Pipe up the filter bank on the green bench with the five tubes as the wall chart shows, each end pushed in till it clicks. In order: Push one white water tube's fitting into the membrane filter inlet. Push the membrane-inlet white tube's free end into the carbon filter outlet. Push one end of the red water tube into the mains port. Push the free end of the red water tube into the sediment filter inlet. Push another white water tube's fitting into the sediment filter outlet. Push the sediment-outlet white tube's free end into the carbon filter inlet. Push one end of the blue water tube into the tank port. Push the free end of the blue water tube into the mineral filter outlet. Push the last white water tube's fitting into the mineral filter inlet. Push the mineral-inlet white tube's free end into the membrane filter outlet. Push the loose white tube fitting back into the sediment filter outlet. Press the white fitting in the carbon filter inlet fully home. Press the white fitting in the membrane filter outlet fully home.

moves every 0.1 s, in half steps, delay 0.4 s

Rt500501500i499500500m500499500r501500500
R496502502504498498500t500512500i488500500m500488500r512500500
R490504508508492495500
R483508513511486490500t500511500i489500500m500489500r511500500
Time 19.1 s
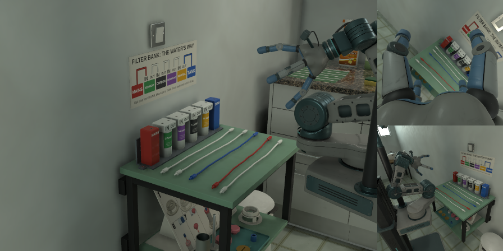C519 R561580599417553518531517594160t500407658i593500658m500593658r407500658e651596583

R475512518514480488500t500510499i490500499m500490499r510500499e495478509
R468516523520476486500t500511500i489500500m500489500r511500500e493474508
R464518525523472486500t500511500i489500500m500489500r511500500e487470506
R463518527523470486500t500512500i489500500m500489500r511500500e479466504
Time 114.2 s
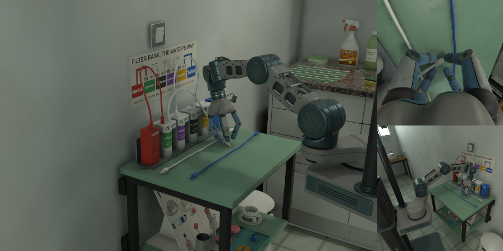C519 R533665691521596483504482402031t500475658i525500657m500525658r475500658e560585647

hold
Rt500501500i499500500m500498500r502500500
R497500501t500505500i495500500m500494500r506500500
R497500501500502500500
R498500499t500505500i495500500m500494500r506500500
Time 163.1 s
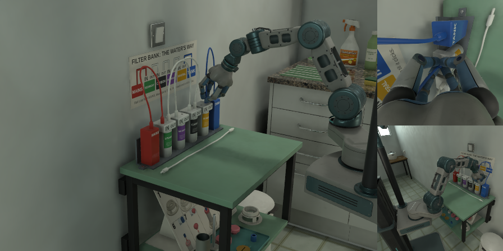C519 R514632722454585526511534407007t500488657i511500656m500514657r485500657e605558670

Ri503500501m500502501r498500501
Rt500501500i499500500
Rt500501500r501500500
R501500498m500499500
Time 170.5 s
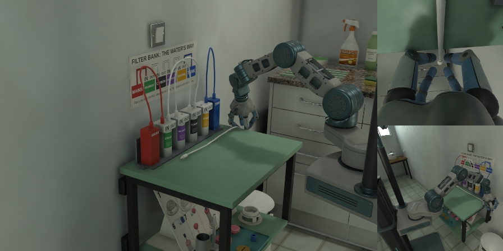C519 R558676756515593535480468593031t500475657i525500658m500525658r475500658e589580688

R501506505493498491500t500501500
hold
hold
hold
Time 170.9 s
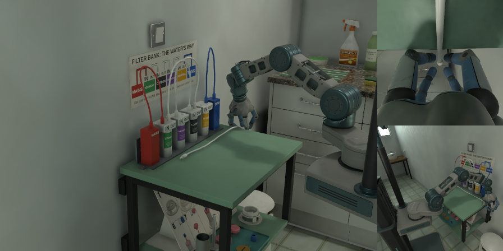C519 R559678757520593530477475594032t500474658i525500658m500525658r475500658e586584690

hold
hold
hold
hold
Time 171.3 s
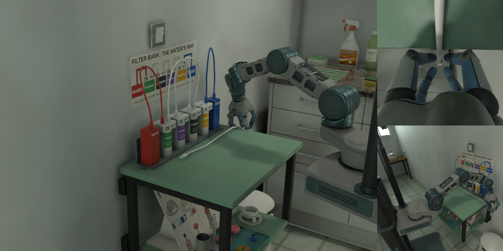C519 R559678758522593528476478594031t500475657i525500658m500525658r475500658e583587691

hold
R503500499503504507500
R503500499505508515500
R504500500506510517500
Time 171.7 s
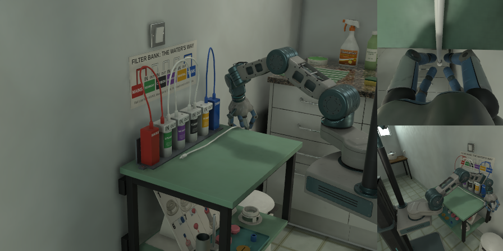C519 R559678758522593528476478594031t500475657i525500658m500525658r475500658e583587691

R504500500507510516500
R502500501504506509500
hold
hold
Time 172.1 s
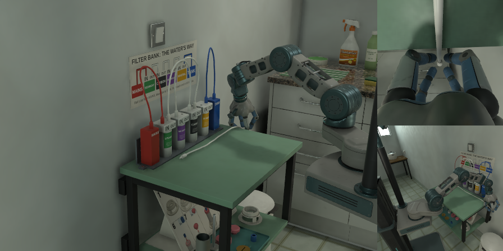C519 R559678758517594530481474595031t500475657i525500658m500525658r475500658e586584691

hold
Rt500505500i495500500m500495500r505500500
hold
Rt500505500i495500500m500494500r505500500
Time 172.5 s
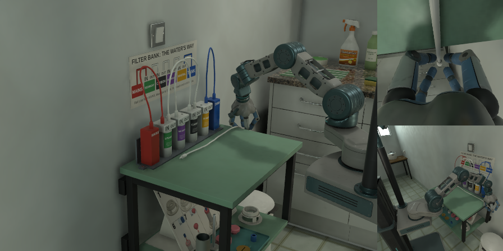C519 R559679758513594531486470595031t500475657i525500658m500525658r475500658e590581691

Rt500505500i495500500m500494500r505500500
Rt500505500i495500500m500494500r505500500
Rt500501500i499500500m500494500r505500500
Rt500499500m500494500r505500500
Rt500499499m500499499r505500500
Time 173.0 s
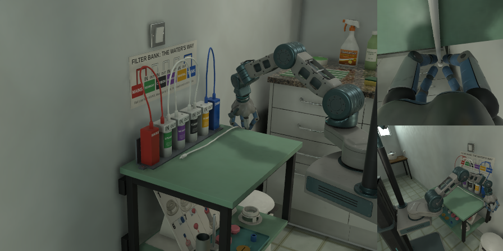C519 R559679758513594531486471595022t500480657i521500658m500521658r479500658e590581691

Rr505500500
Rt500507497i490500496m500490495r508500496
Rt500517491i474500485m500474485r522500485
Rt500526484i462500473m500463473r534500473
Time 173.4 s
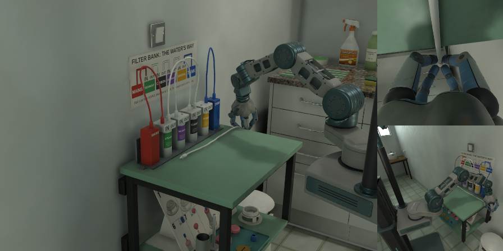C519 R559679758513594531486471595015t500481658i520500658m500515658r484500658e590581691

Rt500527483i459500469m500464472r534500472
Rm500466473r531500475
Rr530500476
hold
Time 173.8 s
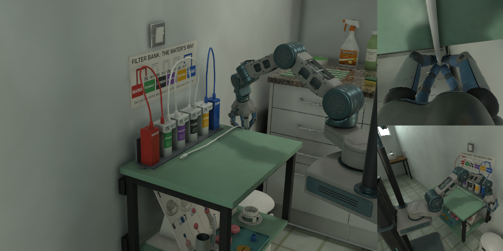C519 R559679758513594531486470595009t500483657i518500658m500511656r489500656e590581691

Rr532500474
Rt500525484i461499470m500465471r533500473
hold
hold
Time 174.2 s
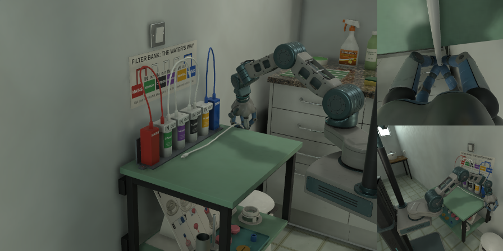C519 R559679758513594531486470595006t500484656i517500657m500509655r492500654e590581691

R502480497500504507500
R503458495500510512500
R506434490499518521500
R507420484497524528500e570444481
R514418476497528536500
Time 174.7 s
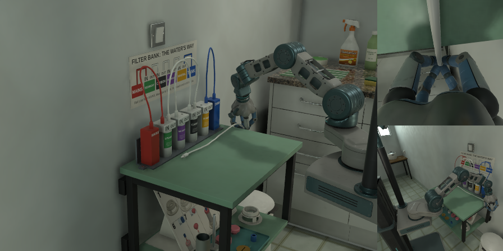C519 R559678758513594531487470595006t500484656i517500657m500509655r492500655e590581691

R518426469497530540500
R515438463493530543500
R517446459491530543500
R519448460491530543500
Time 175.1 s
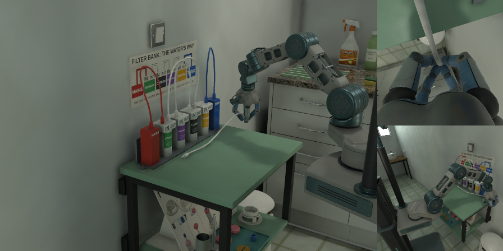C519 R560663755500595530506470595006t500484656i517500657m500509656r492500655e600572687

R517448459490528545500
R516448458488528544500
R517448459483526544500
R516448461483524544500
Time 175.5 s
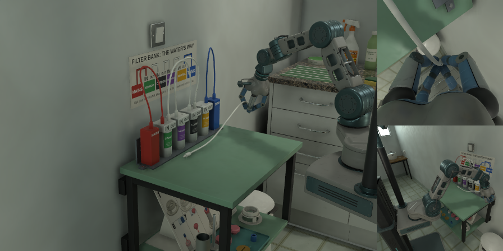C519 R563650747477593530536480591006t500484656i517500657m500509655r492500655e619559680

R516448461482524543500
R511448458479524543500
R501450456476522540500
R467456450475518527500
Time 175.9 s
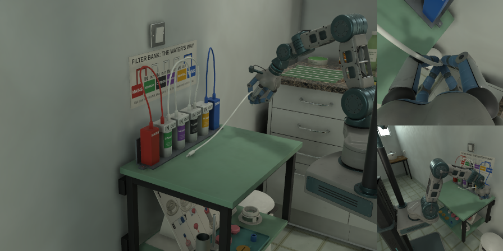C519 R566639738455584529557503582006t500484656i517500657m500509656r492500655e635553671

R429466444474514512500
R402482446479508497500e459500503
R392492454485502486500
R390496458488500481500
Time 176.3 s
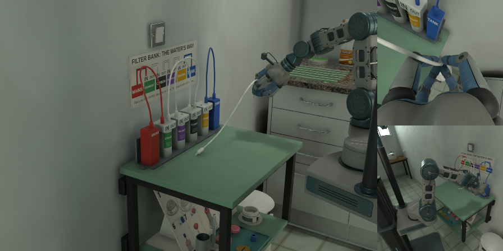C519 R567627729436572527566532568006t500484656i517500657m500509656r492500655e647550662

R388498461488500481500
R393504469492500486500
R406512479496500491500
R426512488
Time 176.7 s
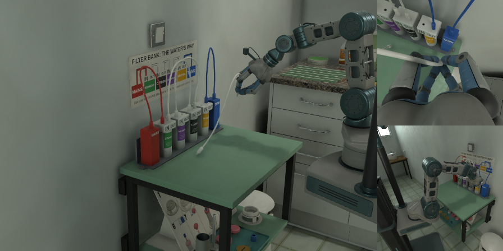C519 R546623717440578519570539559006t500484656i517500657m500509656r492500655e639549661

R447510494500500500500
R475506499
hold
hold
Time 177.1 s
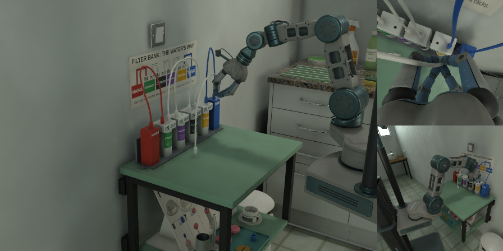C519 R524625711449585514574535557006t500484656i517500657m500509656r492500655e619552665

R501498498
hold
hold
hold
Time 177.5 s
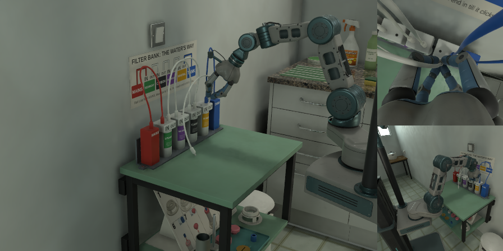C519 R519626711449585514574535557006t500484656i517500657m500509656r492500655e613554667

hold
hold
hold
hold
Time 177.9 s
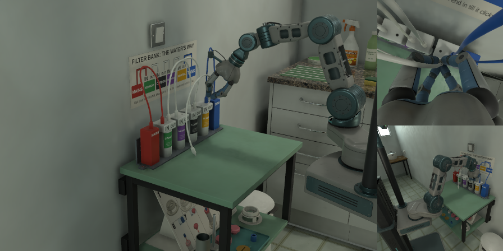C519 R519626711448584514574535557006t500484656i517500657m500509656r492500655e613554666

hold
hold
hold
hold
hold
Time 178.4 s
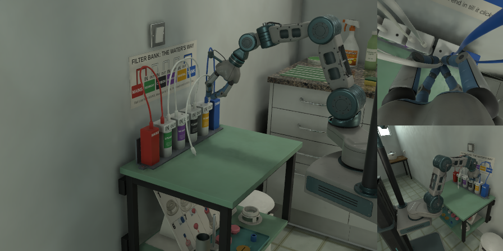C519 R519626711448584514574535557006t500484656i517500657m500509656r492500655e613554666

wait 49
R488500505499502495500
R474502508494502490500
R461504511493500484500
R458506512494500483500
R470510508495502488500
R484514504499502495500
R495514504
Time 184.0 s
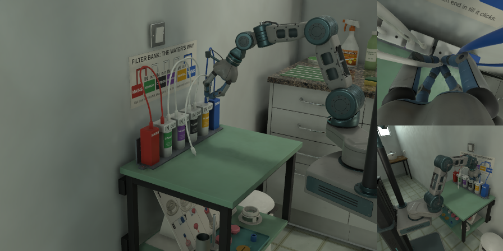C519 R516626712452587513576534556006t500484656i517500657m500509656r492500655e609555668

R497516501
R498518499
R500516500
R502512501
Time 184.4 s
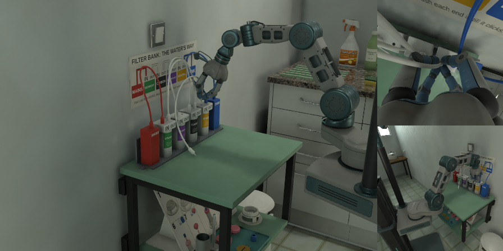C519 R510628713460591511579529554006t500484656i517500657m500509656r492500655e598559671

hold
hold
R499514502498500496500
R500520500
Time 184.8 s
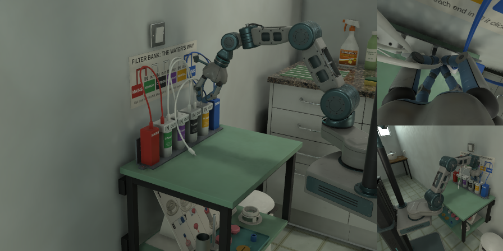C519 R510631713460591511579528555006t500484656i517500657m500509656r492500655e598560671

R500524500498500496500
R500524500498500496500
R499526502497500493500
R499528502
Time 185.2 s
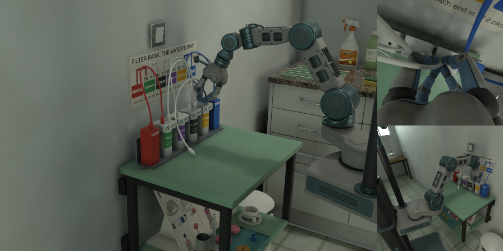C519 R510632713460591511579528555006t500484656i517500657m500509655r492500655e597560671

R499528502495500492500
R499526502496500491500
hold
R500520500
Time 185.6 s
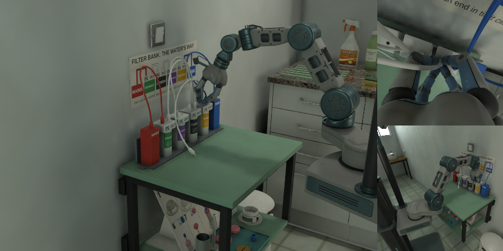C519 R510633713461591511579527555006t500484656i517500657m500509655r492500654e596560672

hold
hold
R499522502494500487500
R497526501493500480500
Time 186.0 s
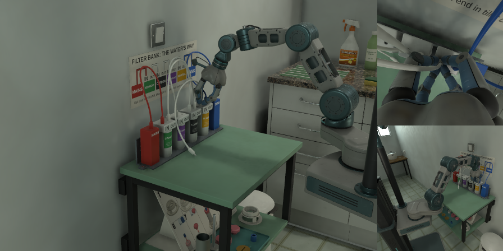C519 R510634713464593510580526555006t500484656i517500657m500509655r492500654e595561672

R497526501496500484500
R500524500
R500512500499500502500
R503498499501500510500
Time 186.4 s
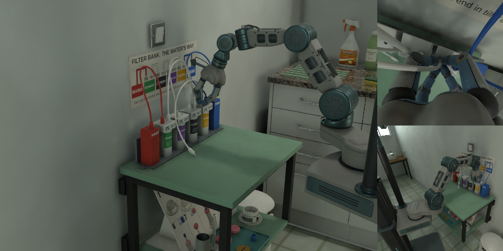C519 R510634713467594508581523554006t500484656i517500657m500509655r492500655e593562672

R503496499500500507500
hold
R500496500
hold
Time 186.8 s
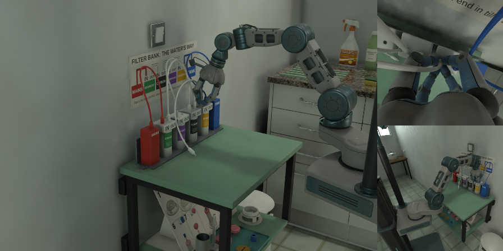C519 R510634713468594509581523554006t500484656i517500657m500509656r492500655e592562672

R500496500499500502500
hold
R500500500500500500500
hold
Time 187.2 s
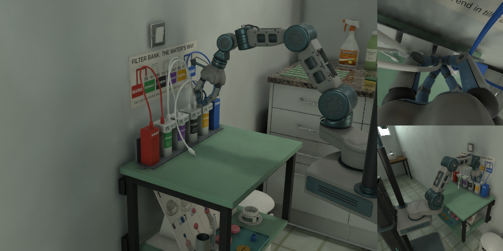C519 R510634713466593509580524554006t500484656i517500657m500509656r491500655e594561672

hold
hold
R500500500500500500500
hold
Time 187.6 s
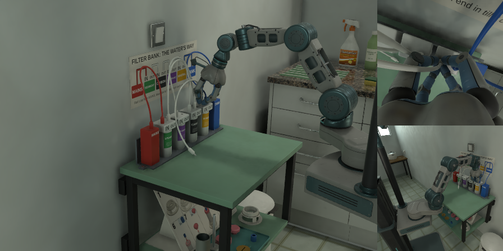C519 R510634713465593510580524554006t500484656i517500657m500509656r491500655e594561672

hold
hold
Rt500525484i461500471
R500498500t500520488i468500478m500472479r525500480
R500498500498500499500t500506496i487500491m500492493r506500494
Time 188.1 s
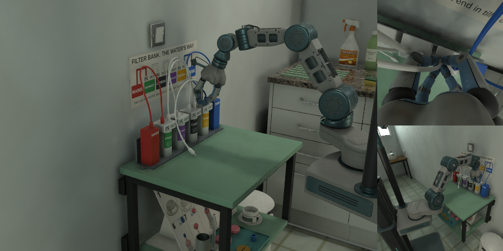C519 R510634713465593510580524554006t500484656i517500657m500509656r492500655e594561672

Rt500494501i504500499m500512501r487500502
Rt500491502i508500501m500515502r484500503
R500496500t500491502i509500501
Rt500492501i508500501m500510502
Rt500495501i507500501m500507502r494500502
Ri505500501r498500501
Ri504500501m500506502
